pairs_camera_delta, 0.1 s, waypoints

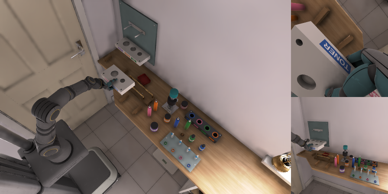R -198 -100 1187, 71 -50 50, -12 61 78, 31, tips 12 18 104, 19 61 105, 3 62 105. Base. Camera 1223, 1 -52 -86

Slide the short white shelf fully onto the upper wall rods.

position x=+0 y=+0 z=-1 rotation rx=+0.2 ry=+0.0 rz=+0.0 grip=-15 thumb thumb_x=+3 thumb_y=+26 thumb_z=-8 index index_x=-1 index_y=-18 index_z=-5 middle middle_x=+0 middle_y=-11 middle_z=-3 | base forward=+63 left=+30 turn_left=-0.1
